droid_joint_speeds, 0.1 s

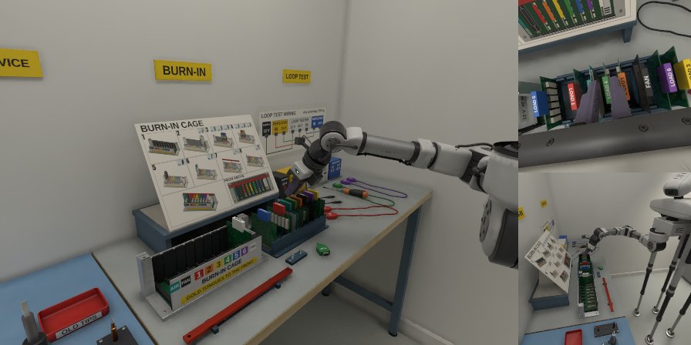R joints 80 88 -80 117 -109 72 40, 765 -166 1006, 57 -1 -82, -2 -100 0, 15. Torso joints 655. Base. Camera 272 482 1311, 67 -68 -29, -71 -70 1

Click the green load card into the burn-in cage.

[0.01, -0.03, -0.04, 0.01, -0.04, -0.02, 0.00, 0.86, -0.001, 0.000, 0.000, 0.00]
